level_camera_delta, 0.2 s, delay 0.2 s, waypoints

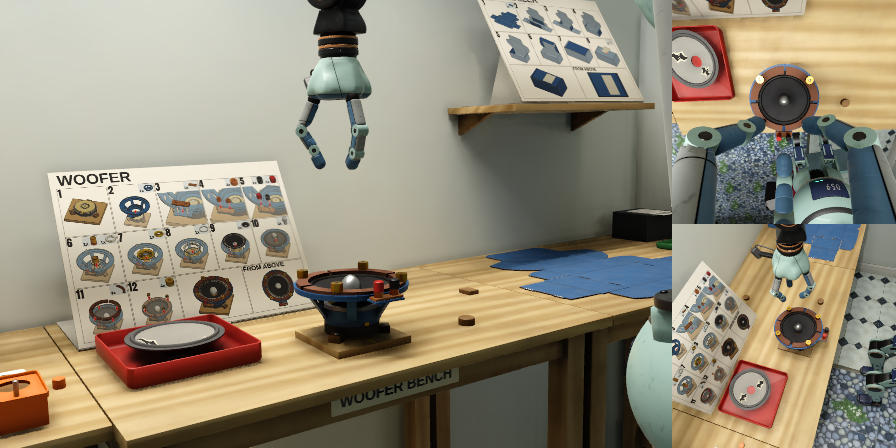R 6 43 1033, 0 100 1, 100 0 0, 45, tips 0 -31 147, 27 15 146, -26 15 146. Base. Camera 321, 0 14 99, 100 3 0

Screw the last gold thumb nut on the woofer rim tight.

done
